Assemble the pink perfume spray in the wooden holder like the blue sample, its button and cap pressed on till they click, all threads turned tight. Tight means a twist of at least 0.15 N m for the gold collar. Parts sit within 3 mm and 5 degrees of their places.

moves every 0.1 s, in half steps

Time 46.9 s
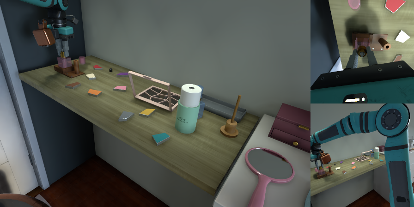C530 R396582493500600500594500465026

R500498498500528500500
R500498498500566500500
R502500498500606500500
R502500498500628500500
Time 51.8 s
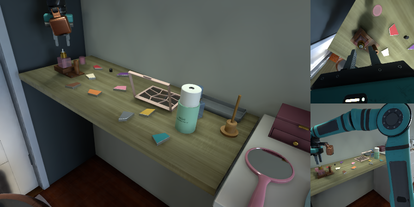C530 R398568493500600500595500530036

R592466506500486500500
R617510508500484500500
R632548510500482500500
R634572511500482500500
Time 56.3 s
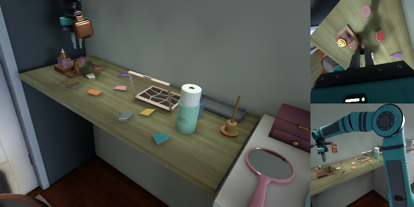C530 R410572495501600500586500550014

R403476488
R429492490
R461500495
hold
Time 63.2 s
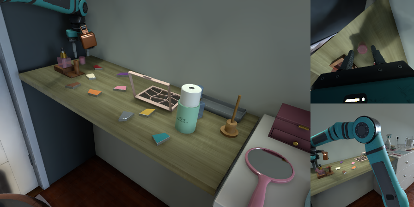C530 R408592520500600500585500553051

R500532498
R500524498
R500514498
hold
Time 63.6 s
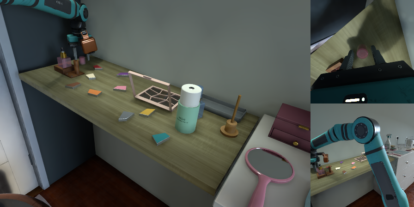C530 R408597520500600500585500553051

hold
R499496496500500500460
R499496496500500500460
R500498498500500500460
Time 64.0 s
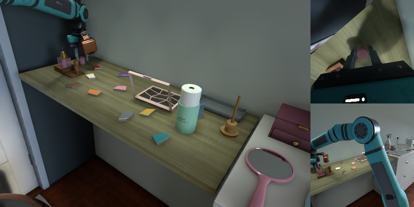C530 R408598520500600500585500553030

R500498498500500500470
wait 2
R502486498
R500470498
R499440494
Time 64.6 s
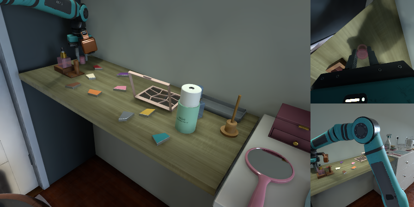C530 R408596520500600500585500553029

R496412489502502500500
R489386473
R480370457500504500500
R467376429
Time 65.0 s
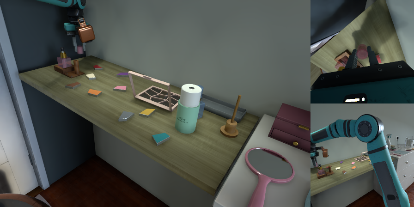C530 R407581517500600500585500552029

R457392406
R451420391500502500500
R450446389
R458474408
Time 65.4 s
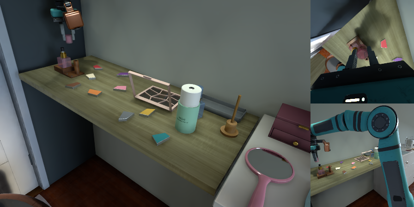C530 R399566502501600500586499551029

R470496434
R484504464
hold
R499498492500502500500
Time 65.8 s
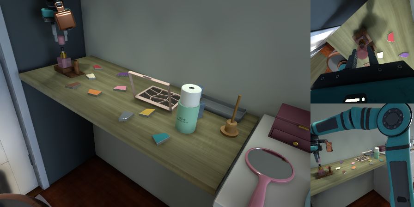C530 R396566493501600500586500551029

hold
hold
hold
R500510498
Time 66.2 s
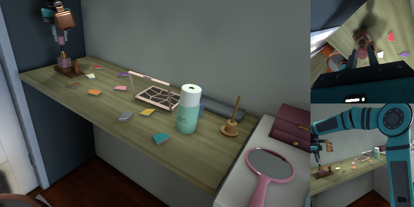C530 R396565493501600500587499550029

R500522498
R500534498
R502538498
R501534496
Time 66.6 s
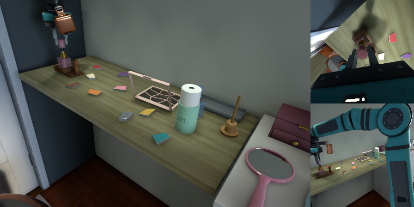C530 R396570493501600500587500550029

R501528496
R499520496
R499516496
R500510498
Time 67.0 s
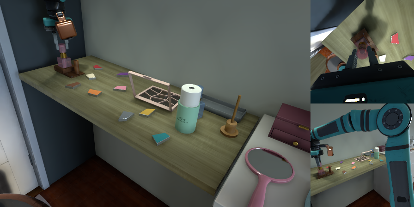C530 R396575493501600500587500550029

hold
hold
R502502500500490500500
R502500500500480500500
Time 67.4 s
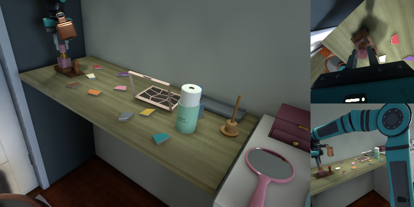C530 R396575493500600500585500552029

R500500500500458500500
R498496498500440500500
R497494496500422500500
R497496496500414500500
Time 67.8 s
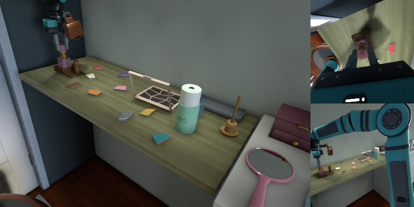C530 R395575493500600500563500578029

R499498494500416500500
R501498494500428500500
R503498495502450500500
R504498497502476500500
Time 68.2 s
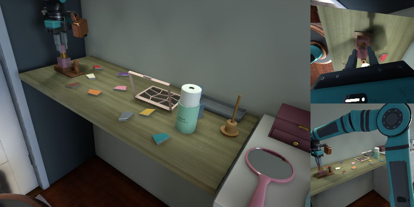C530 R396575493501600500529500596029

R502498500500508500500
R500498500500536500500
R500498500500562500500
R498498500500580500500
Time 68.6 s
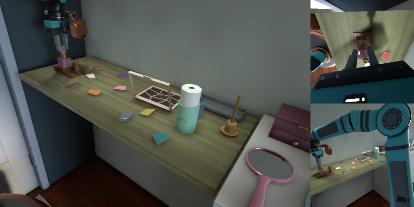C530 R396576493501600500548500588029

R498498498500586500500
R495498497500584500500
R497498494500568500500
R501496492500552500500
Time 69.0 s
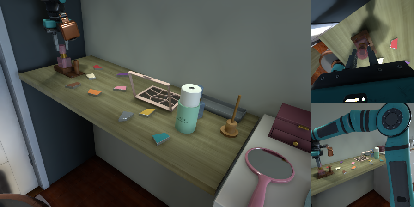C530 R395576493501600500581500558029

R501496496500530500500
hold
R502498500
hold
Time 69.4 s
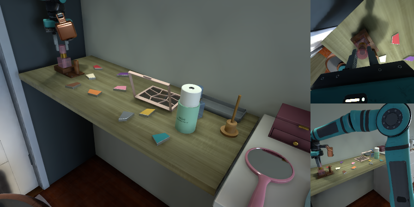C530 R396576493501600500587500550029

hold
hold
R500500498
R500504498
R500510498
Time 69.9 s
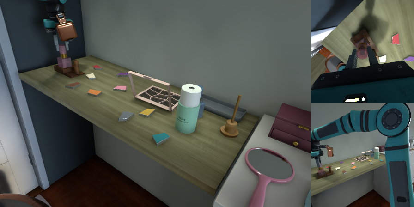C530 R396576493501600500586500550029

R500516498
R500524498
R500530498
R500532498
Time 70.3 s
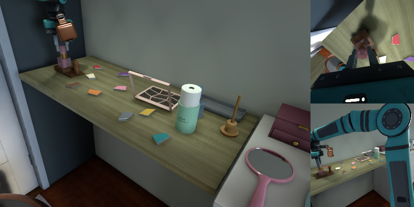C530 R396576493501600500586499550029

hold
R500522498
R500512498
R499502496
R499490496
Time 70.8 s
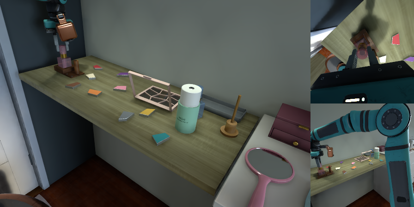C530 R396576493500600500586500550029

R499484496
R499478496
R499478496
hold
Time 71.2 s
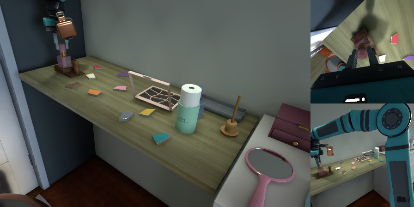C530 R396574493501600500586500550029

hold
hold
R500504498
R500510498
R500514498
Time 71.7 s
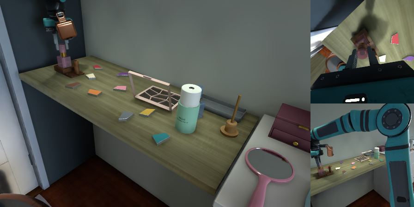C530 R396575493501600500586500550029

R500510498502500500516
hold
hold
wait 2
R501494496
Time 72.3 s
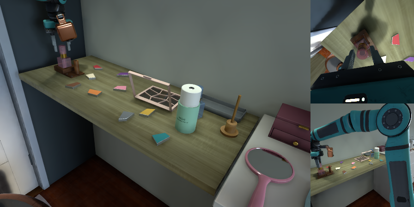C530 R396576493501600500586499550045

R501490496
R501476496
R500460498
R500434498
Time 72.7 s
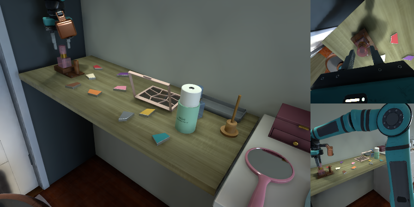C530 R396573493501600500586499550045

R500412498
R499396496
R499394496
R499410496
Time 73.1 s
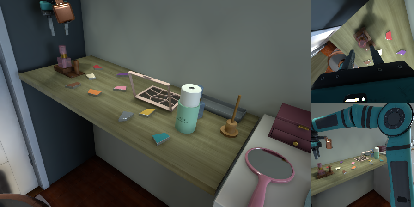C530 R396557493501600500586499550045

R500432498
R500460498
hold
hold
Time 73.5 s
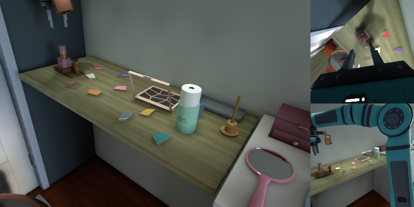C530 R396550493501600500586499550045

hold
hold
hold
hold
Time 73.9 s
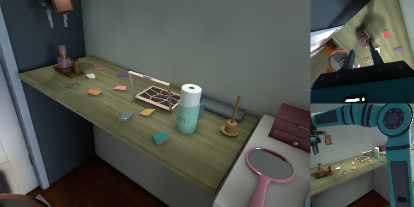C530 R395550493501600500586499550045

hold
hold
hold
hold
